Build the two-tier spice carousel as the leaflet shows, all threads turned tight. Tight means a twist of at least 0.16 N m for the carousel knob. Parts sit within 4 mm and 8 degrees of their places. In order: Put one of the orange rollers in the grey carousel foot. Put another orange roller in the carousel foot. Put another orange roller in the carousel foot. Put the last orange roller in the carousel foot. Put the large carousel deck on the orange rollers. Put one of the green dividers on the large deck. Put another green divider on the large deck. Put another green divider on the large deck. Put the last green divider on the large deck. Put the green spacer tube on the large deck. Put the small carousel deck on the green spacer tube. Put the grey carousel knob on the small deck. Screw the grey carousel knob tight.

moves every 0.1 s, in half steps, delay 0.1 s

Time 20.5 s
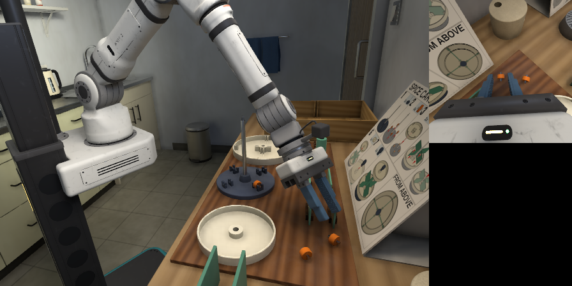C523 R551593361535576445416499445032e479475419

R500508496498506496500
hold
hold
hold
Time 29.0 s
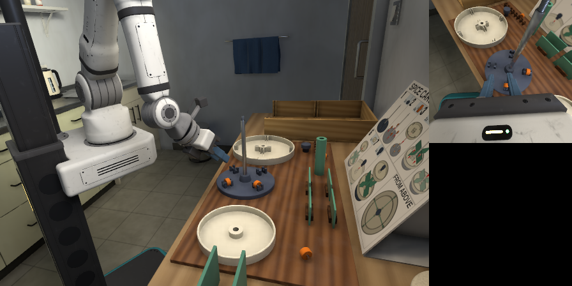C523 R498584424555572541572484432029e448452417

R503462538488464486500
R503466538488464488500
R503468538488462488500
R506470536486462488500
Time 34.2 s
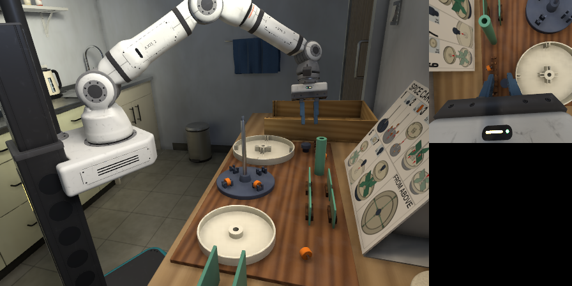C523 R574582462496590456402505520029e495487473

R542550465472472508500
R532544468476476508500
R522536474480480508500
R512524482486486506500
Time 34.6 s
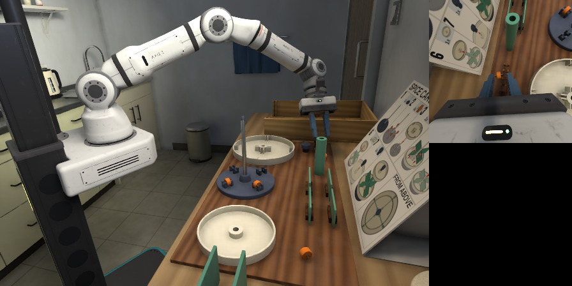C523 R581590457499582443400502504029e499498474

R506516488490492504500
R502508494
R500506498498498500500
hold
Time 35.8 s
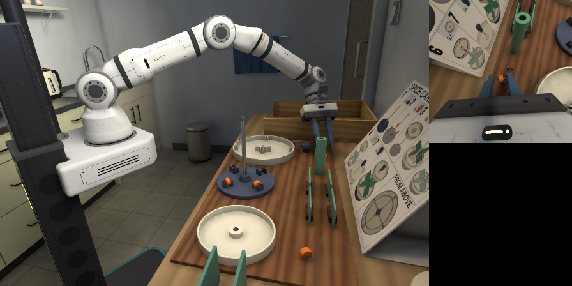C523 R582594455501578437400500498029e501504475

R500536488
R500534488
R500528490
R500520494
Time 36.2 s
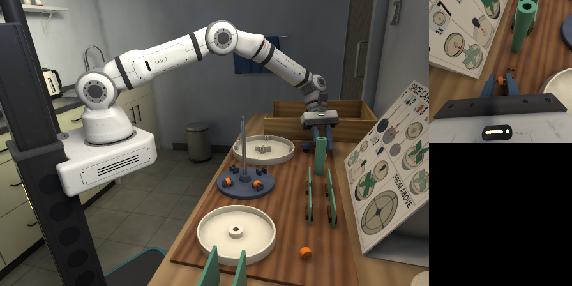C523 R582601452501578437400500498025e503508474

hold
hold
hold
R500500500500500502475
hold
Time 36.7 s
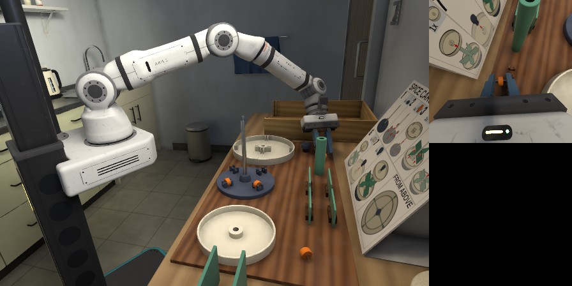C523 R582602452501578437400500498025e503509474

hold
hold
hold
hold
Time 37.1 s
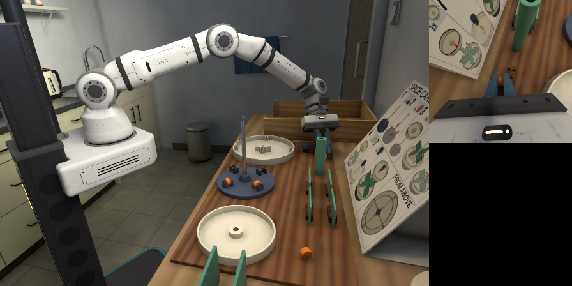C523 R582602452500578437400499498011e503509474

R500496500
R500484500
R496468498500498500500
R476450490500492498500
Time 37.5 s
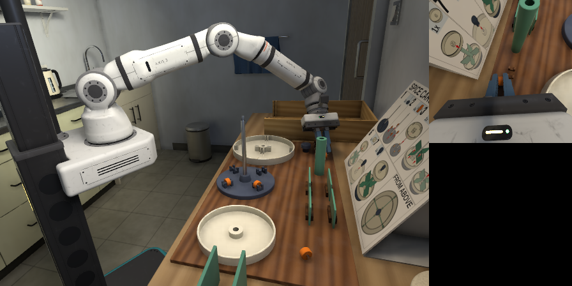C523 R582600452501578437400499498011e503507474

R452438479500484498500
R424444467500480500500
R407460459500478502500
R399476455500476502500
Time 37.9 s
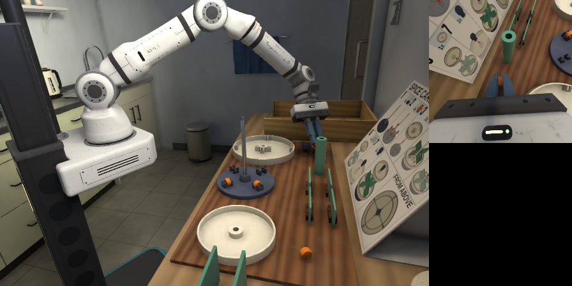C523 R571590447508578437401500487011e496490472

R395480455502476502500
R393484455500476502500
R393488455500476500500
R395496455500476500500
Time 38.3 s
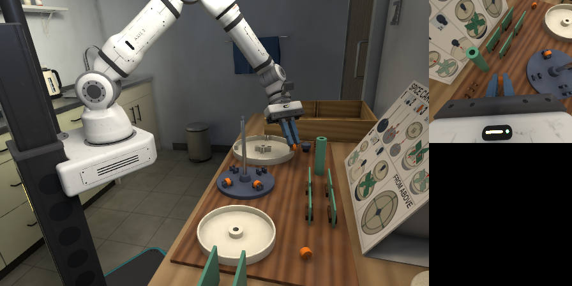C523 R548586437520578440405500468011e480466465

R397500455500478500500
R412510463500480502500
R432518473500484502500
R460526483500490502500
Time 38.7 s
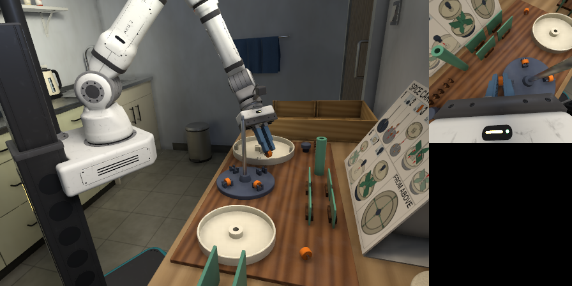C523 R530588430528578444411500455011e472458460

R480526492500494500500
R492518498
R498510500500498500500
hold
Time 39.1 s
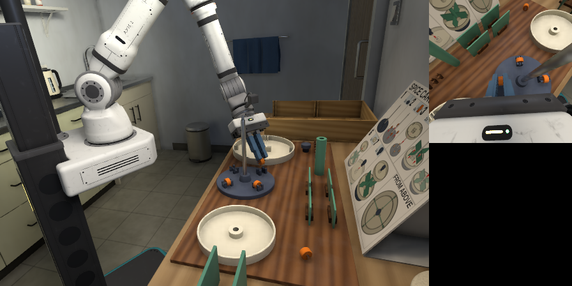C523 R527591429530578445412500452011e474459459

hold
hold
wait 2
R500506500
R502512500500500498500
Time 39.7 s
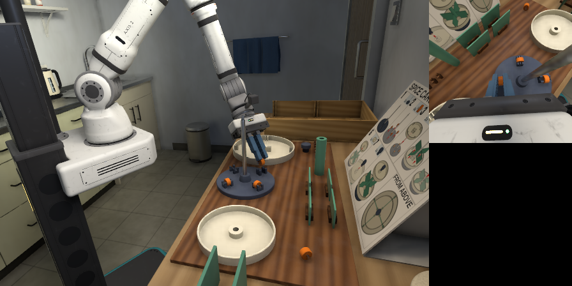C523 R527592429530578445412500452011e474460459

R502516500
R500516500
R498520500
R500522500
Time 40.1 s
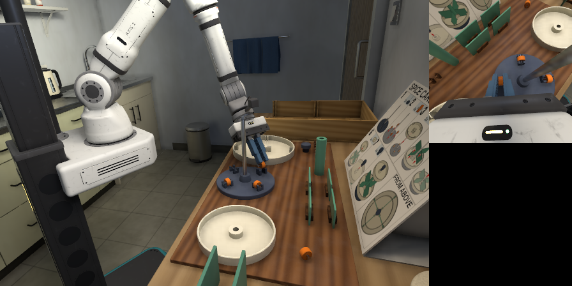C523 R528595429530578445412500452011e477462459

R500520500
R500516500
hold
hold
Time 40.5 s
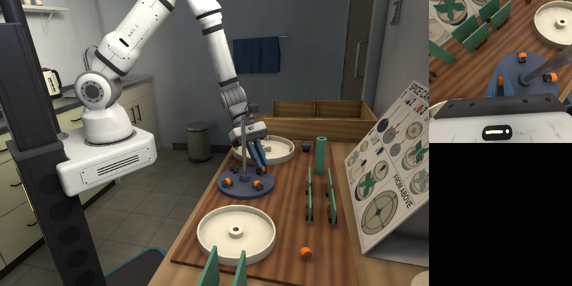C523 R527598429530578445412500452011e479464459

R500502500
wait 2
R500502500500498500525
hold
R500502500500500500500
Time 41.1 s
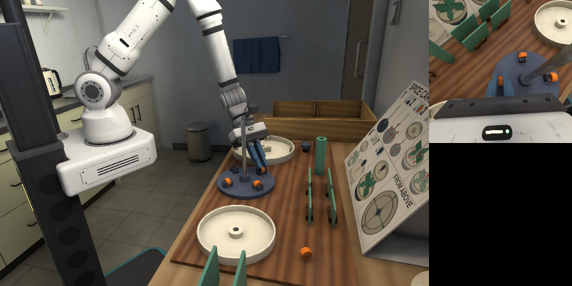C523 R527598429531578445413500451011e479465459

hold
hold
hold
R500492502
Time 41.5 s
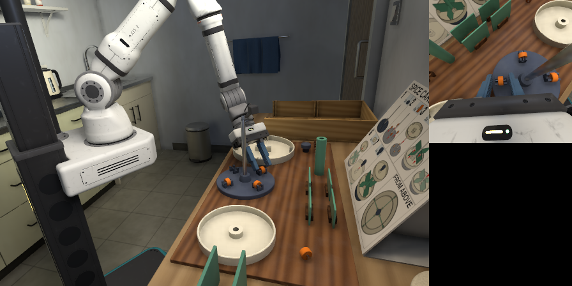C523 R527599429531578445412500452036e479465459

R498480506
R508462504500500498500
R528448500500500494500
R556448485500500490500
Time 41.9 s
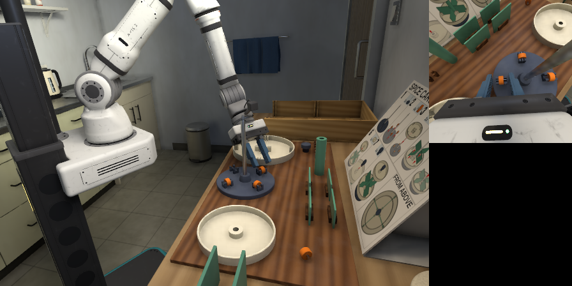C523 R529594429531577445413501452036e475461460

R580462467500502486500
R595476449498506486500
R597484437498506488500
R587488429498508490500
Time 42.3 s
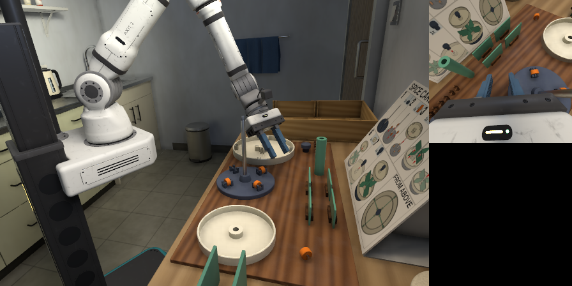C523 R545587422536574444412508454036e477463455

R577490419498508490500
R565494409496508490500
R551496399496510492500
R531498392496510496500
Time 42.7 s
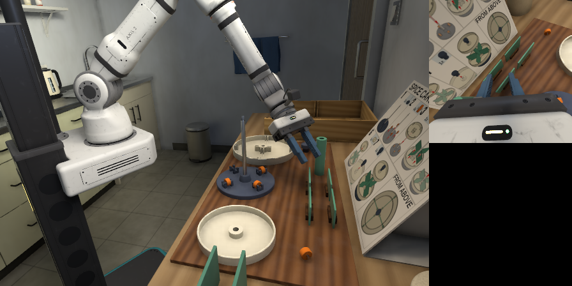C523 R558585408538572441410513458036e482467448

R514500388496510498500
R491504390496512502500
R471506392498512504500
R453508397500512506500
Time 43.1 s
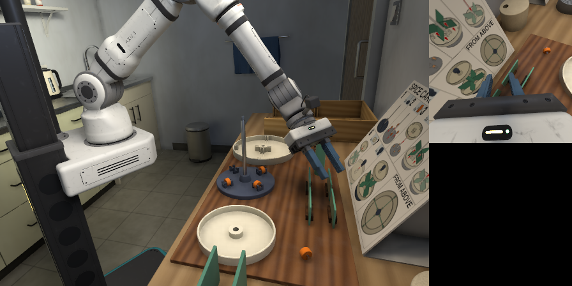C523 R561586384533570436407513466036e484473435

R439510401500512508500
R429512411500512510500
R421516419502512512500
R423518431502510512500
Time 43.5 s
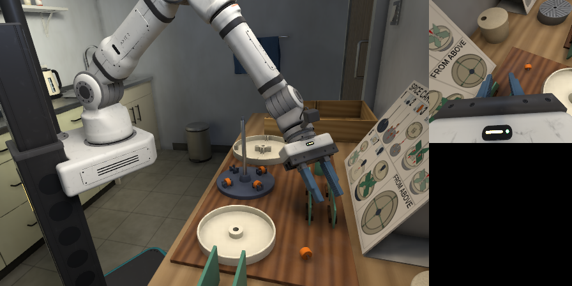C523 R549588364524572434404507473036e480473424

R433520445502510510500
R451522461502506508500
R470522476502504506500
R484516486502502504500
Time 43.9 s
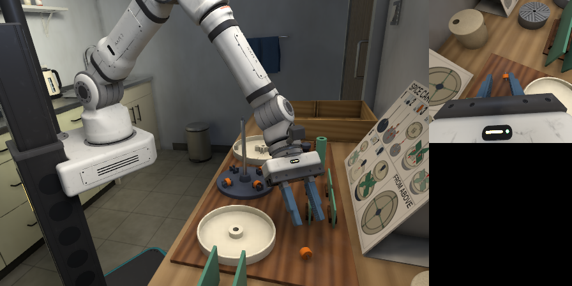C523 R537592354515574435402501478036e478474418

R494510494
R498506498
hold
hold
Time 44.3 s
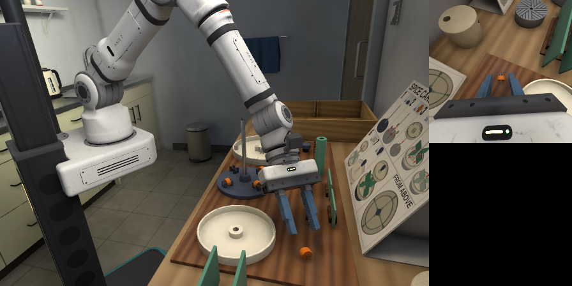C523 R535594353514575435402500479036e478475418

R500498500
hold
hold
hold
R500516496
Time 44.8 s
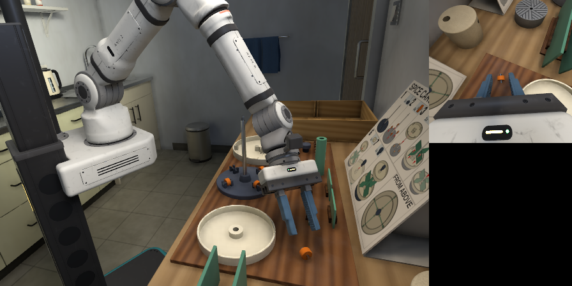C523 R535594353514575435402500479036e478475418

R502534490
R502548486
R504548484
R502536488
